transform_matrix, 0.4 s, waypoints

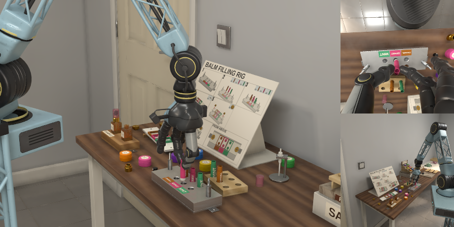R 345 -418 903, 4 6 -100, 47 88 7, 9, tips 0 -18 175, 30 94 176, 0 14 177, -30 96 176. Base. Camera -731 -1222 1452, 75 59 -30, 62 -79 0
matrix: -0.882 0.470 0.036 0.345 0.471 0.880 0.058 -0.418 -0.004 0.068 -0.998 0.903; gripper: 0.009; thumb: 0.000 -0.018 0.175; index: 0.030 0.094 0.176; middle: 0.000 0.014 0.177; ring: -0.030 0.096 0.176
base: 0.000 0.000 0.000

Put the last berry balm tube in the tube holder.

matrix: -0.882 0.470 0.037 0.345 0.471 0.881 0.044 -0.418 -0.012 0.056 -0.998 0.899; gripper: 0.000; thumb: 0.000 -0.010 0.172; index: 0.030 0.095 0.176; middle: 0.000 0.003 0.173; ring: -0.030 0.095 0.176
